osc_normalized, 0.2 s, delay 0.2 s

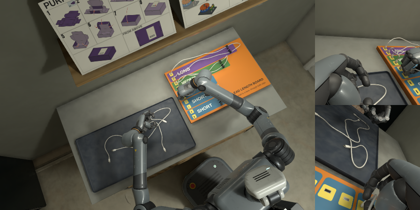R 615 -153 37, 2 11 -99, 41 91 10, 0, tips 15 33 107, 24 49 110, 6 45 64, -14 43 55. L 597 79 116, -35 -68 -64, -93 32 17, 9, tips 17 -28 107, 26 -65 109, 6 -44 75, -13 -40 67. Base. Camera 286 218 1508, 25 -14 -96, -63 -77 -5

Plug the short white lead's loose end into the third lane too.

[0.000, 0.000, 0.000, 0.000, 0.000, 0.000, 1.00, 0.000, 0.000, 0.000, 0.000, 0.000, 0.000, 0.000, 0.000, 0.000, 0.000, 0.000, 0.000, 0.000, 0.000, 0.000, 0.000, 0.000, 0.000, 0.80, 0.000, 0.000, 0.000, 0.000, 0.000, 0.000, 0.000, 0.000, 0.000, 0.000, 0.000, 0.000, 0.000, 0.000, 0.000]
